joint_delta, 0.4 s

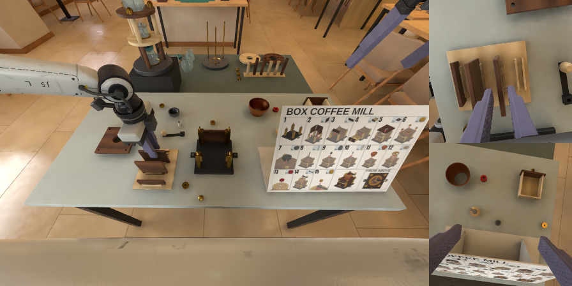R joints 137 59 -120 85 -74 90 -159, 520 -408 356, 27 0 -96, 0 -100 0, 128. L joints 109 42 -124 109 -82 66 -30, 430 209 93, -1 0 -100, 100 -1 -1, 24. Torso joints 401. Base. Head 0 54. Camera 143 0 540, 58 0 -81, 0 -100 0

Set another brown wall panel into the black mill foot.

R501499500498501501499500 L487495490497486483503500 T499 B500500500
